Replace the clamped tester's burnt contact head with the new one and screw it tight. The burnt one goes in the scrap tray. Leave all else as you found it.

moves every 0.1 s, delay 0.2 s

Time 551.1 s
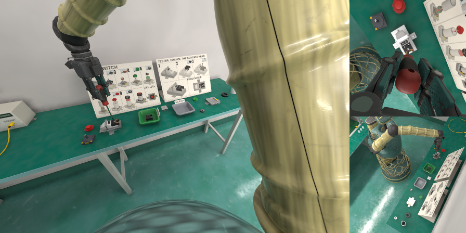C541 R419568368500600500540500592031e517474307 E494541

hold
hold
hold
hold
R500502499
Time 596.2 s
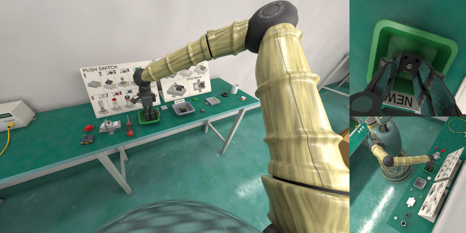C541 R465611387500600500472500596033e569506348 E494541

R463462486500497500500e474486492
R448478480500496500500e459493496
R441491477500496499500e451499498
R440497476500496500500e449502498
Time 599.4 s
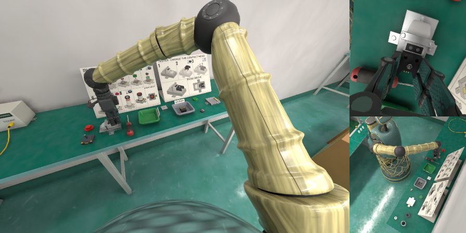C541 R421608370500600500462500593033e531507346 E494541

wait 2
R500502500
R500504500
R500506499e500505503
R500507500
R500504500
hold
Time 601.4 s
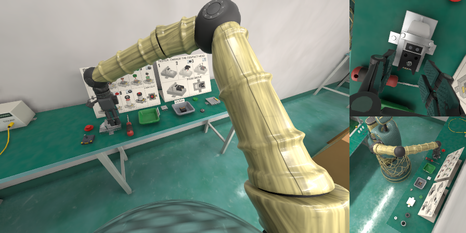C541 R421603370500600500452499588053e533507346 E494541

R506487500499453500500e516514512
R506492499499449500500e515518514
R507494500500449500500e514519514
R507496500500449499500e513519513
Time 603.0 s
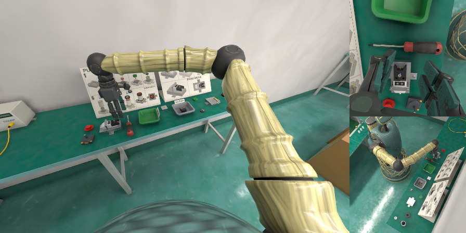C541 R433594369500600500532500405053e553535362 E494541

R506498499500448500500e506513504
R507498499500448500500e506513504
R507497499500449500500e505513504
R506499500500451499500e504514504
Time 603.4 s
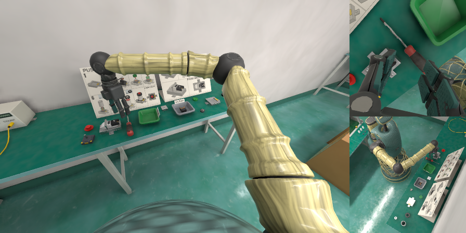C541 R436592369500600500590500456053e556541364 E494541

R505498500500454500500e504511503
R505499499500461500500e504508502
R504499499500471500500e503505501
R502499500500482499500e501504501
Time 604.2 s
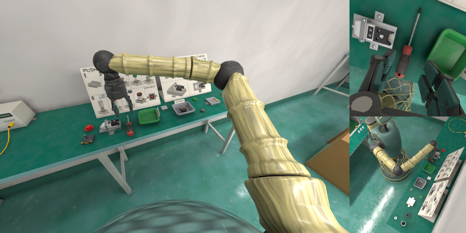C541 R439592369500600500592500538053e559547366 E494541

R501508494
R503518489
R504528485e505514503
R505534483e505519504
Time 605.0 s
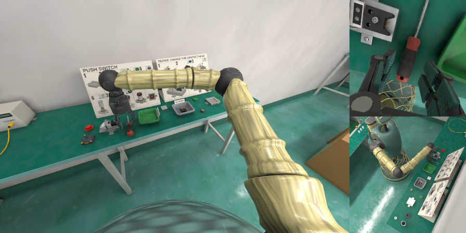C541 R441610362500600500593500538053e561555368 E494541

R500518499
R500510500
R500504499
hold
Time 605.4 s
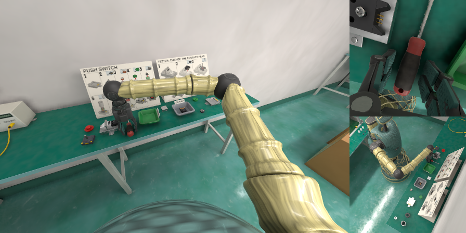C541 R441618362500600500593500538054e561561368 E494541

hold
R500499500500500500460
R500500500500500500460
R500500500500500500460
R500500500500500500467
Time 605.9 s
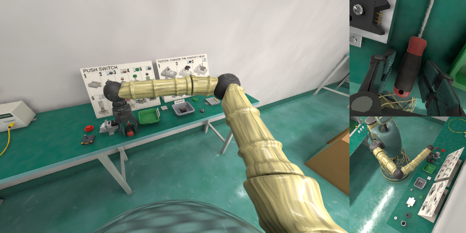C541 R441618361500600500593500538044e562561368 E494541

hold
hold
R500488500
R500474499499501500500e500488498
R499458492497501499500e497482497
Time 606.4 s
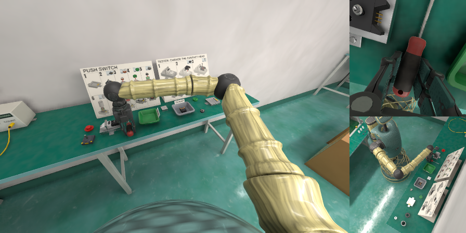C541 R441618361500600500593500538032e562559368 E494541

R498449483494500497500e491478496
R496451468488499494500e483480496
R495460455482500492500e478483496
R495468447479500491500e477477494
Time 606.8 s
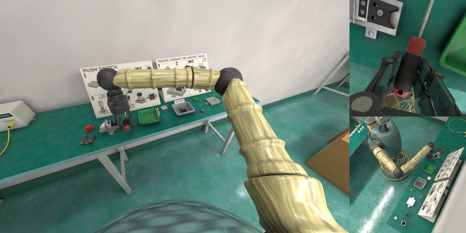C541 R441599356502600493593500537031e558551367 E494541

R494474445478500491500
R494488453480500492500
R494504469484500493500
R494519488490500496500
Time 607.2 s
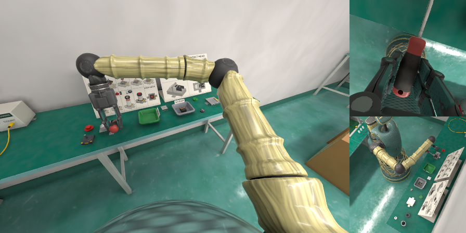C541 R439586334515592464593500538031e549546366 E494541

R495528502e495522504
R497526507e499520504
R498519507
R496509508
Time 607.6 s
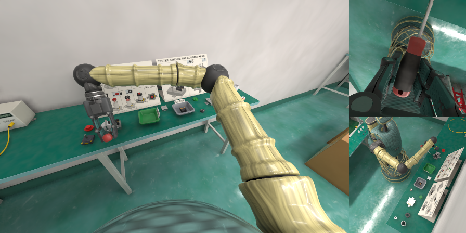C541 R436595330519586453592500538031e545554367 E494541

R495501509501500500500
R496494509503500501500
R497490508505500502500
R495487511507500504500
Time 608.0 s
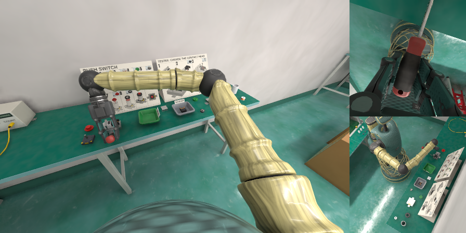C541 R435598333519586453593500538032e544554367 E494541

R494484513509500504500
R493482515510500504500e501482496
R493481517511500505500e501483496
R493483519511500505500
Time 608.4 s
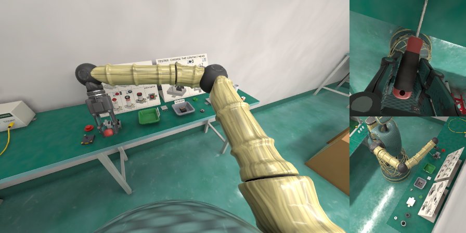C541 R433592338516591462593500538031e544548365 E494541

R492484520511500505500
R491486520511500504500
R491488520511500504500
R492490520511500504500e500488496
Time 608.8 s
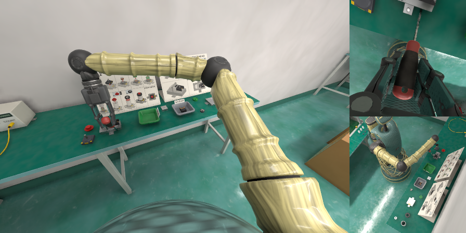C541 R430585346509597476593500538031e544540363 E494541

R492492520511500505500e500491497
R492494520510500504500e500492497
R492495519509500504500
R493497516508500503500
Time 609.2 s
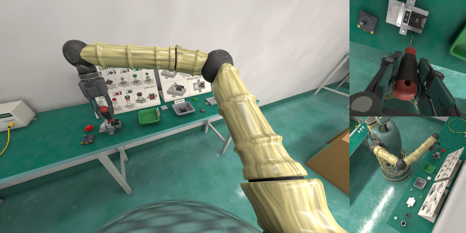C541 R426581355504599490593500538031e544536362 E494541

R495496513507498503500
R497488506505492502500
R499477501502485501500e499494498
R500468499501478500500e497495498
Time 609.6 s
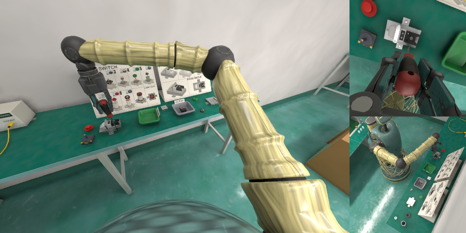C541 R424579361500600500592500540031e543532361 E494541

R499466501500473499500e494494497
R494476509500465499500e488502499
R488489518500459499500
R488499519500461499500
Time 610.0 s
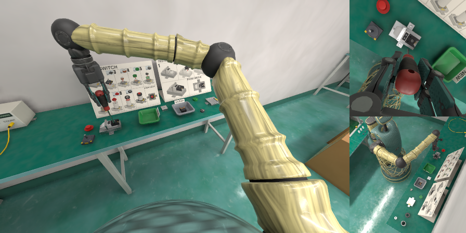C541 R423566362500600501571499570031e541532360 E494541

R492503513500468500500e489512503
R496503505500480500500e494511503
R499502502500492500500e497504501
hold
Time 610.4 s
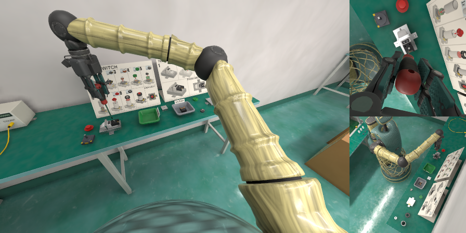C541 R419566369500600501526500597031e536536361 E494541

R501499499500500500500
hold
R500500500
R500500500
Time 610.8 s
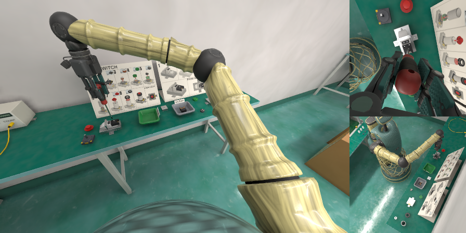C541 R419566369500600500522500597031e536536361 E494541

R502504500
R503507500
R502506500
R500505500499500500500
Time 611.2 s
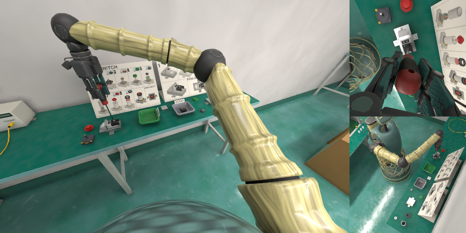C541 R420568369500600500523500597031e537537361 E494541

R499507500
R500509500500502500500
R500507499500508500500
R500507500500518499500e500500500
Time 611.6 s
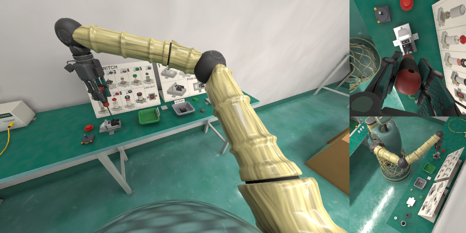C541 R420569369500600500524500597031e537537362 E494541

R499507500499533499500e500498499
R500507500499545499500e501494498
R500506500500550500500e502490497
R500506501500552499500e501488496
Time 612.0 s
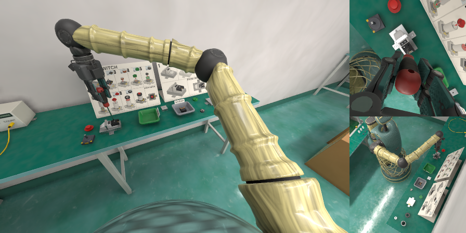C541 R420570369500600500564500577031e538535361 E494541

R499506501500553499500e501487495
R500506501500553499500e501487495
R500506501500553499500e501486494
R500506502500554499500e500486494
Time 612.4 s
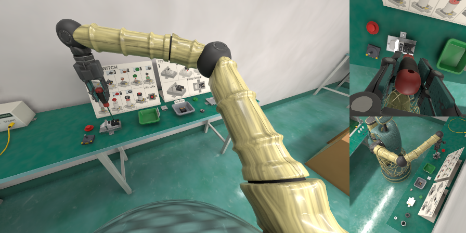C541 R420570369499600499600501509031e539529359 E494541

R500506502500554498500e500484493
R500506501500554499500e500482492
R501506501500554499500e500482491
R501506501499554499500e499482491
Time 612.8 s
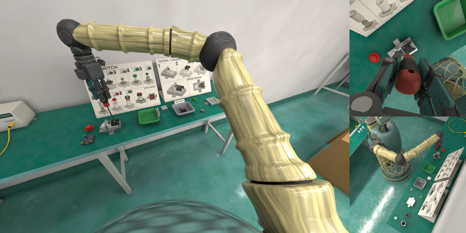C541 R419570369498600500568501427031e540521356 E494541

R500505501499554499500e499482490
R500505500500554499500e498481489
R500505500500554499500e497481488
R500505501500554500500e497479487
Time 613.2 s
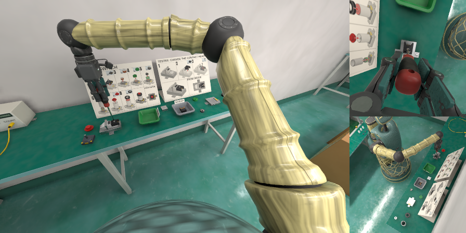C541 R419570369498600500504500400031e539513351 E494541

R500505501500554500500e496478485
R500505501500554499500e494478483
R500505501501555499500e492477482
R501505501501556499500e491476480
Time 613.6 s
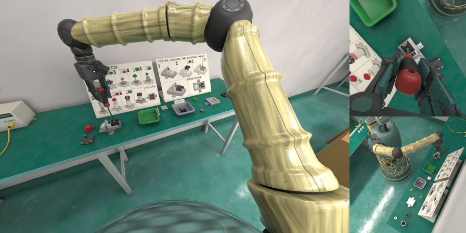C541 R419570370498600500431498428031e538503345 E494541

R501505501501557499500e489476479
R501505501501557499500e487476477
R500505501501557498500e484476475
R500504500500559498500e482477473
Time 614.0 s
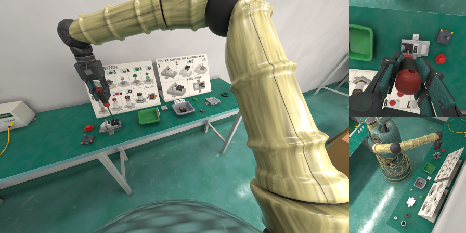C541 R419570370498600501400498504031e535493336 E494541

R501504501500560499500e481477471
R501504501501559499500e480478470
R501504501501559499500e479480470
R501504501501559499500e477481469
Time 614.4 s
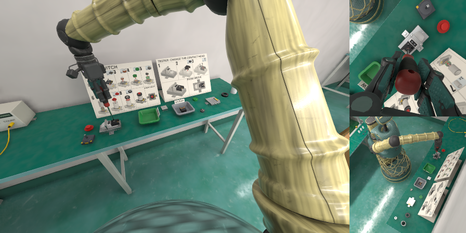C541 R420570369500600500440500580031e527484324 E494541

R501503501501559499500e476483467
R500503501501554499500
R500503501502533499500
hold
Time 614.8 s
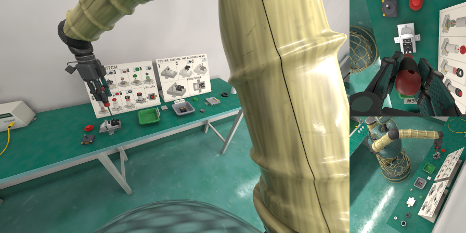C541 R420570369500600498521502598031e518477312 E494541

R501503501
hold
R500502501
R499498500502495498500e500500500
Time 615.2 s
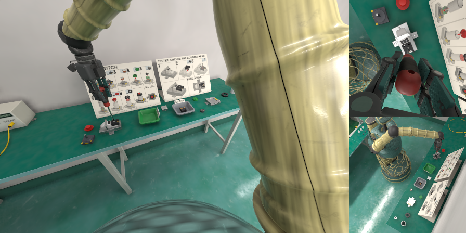C541 R420571369500600498530502595031e517476310 E494541

R498494499502486498500
R498493500501467499500
R499497499500449500500e520512527
R500500500499442500500
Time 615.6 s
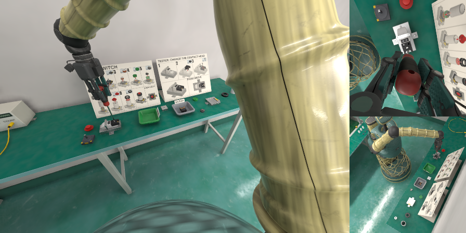C541 R419569369502600500505499600031e519477312 E494541

R501501501499441500500e522519532
R499500499499441500500e520521532
R499500499500442499500e518522530
R500501500500443499500
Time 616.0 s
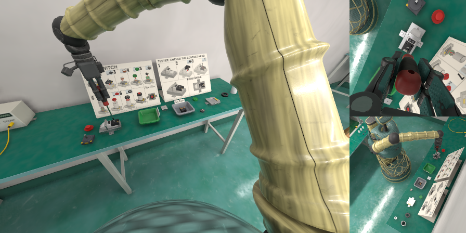C541 R419568369501600502425500567031e528485326 E494541

R500501499499443500500e514523526
R500500499499444500500
R500500500500444500500e511524523
R499500500500445500500
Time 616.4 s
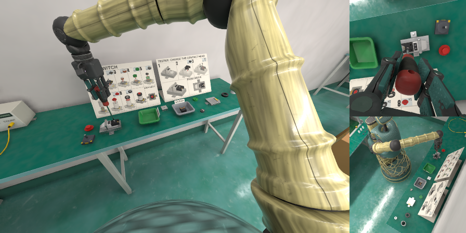C541 R419569369500600502401500486031e535494336 E494541

R499501500500446500500e508525521
R500500499500446499500
R500500499500446499500e504524517
R500500499499447499500
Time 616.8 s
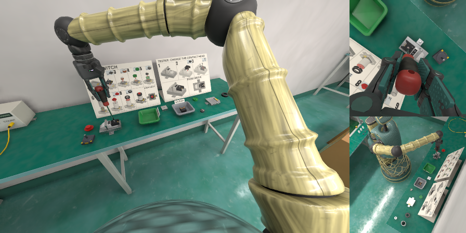C541 R419569369498600501443500418030e539504345 E494541

R500501500499447499500e502524515
R500500500499446500500
R500500499500446500500e501523513
R500500499500447500500
